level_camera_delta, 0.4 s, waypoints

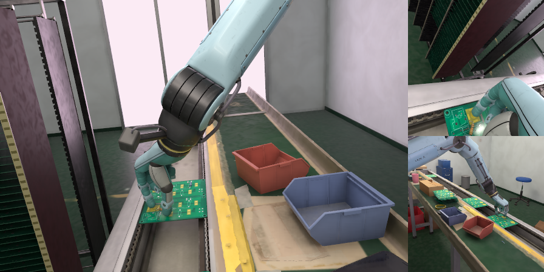R -116 287 512, 0 100 0, -72 0 70, 17, tips 15 25 125, 15 69 125, 7 44 72, -10 41 65, -21 39 58. Camera 302, -3 30 95, 100 10 0

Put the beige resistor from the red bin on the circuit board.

R501496500500500500501t501500499i500500500m500500502r500499501l500501501
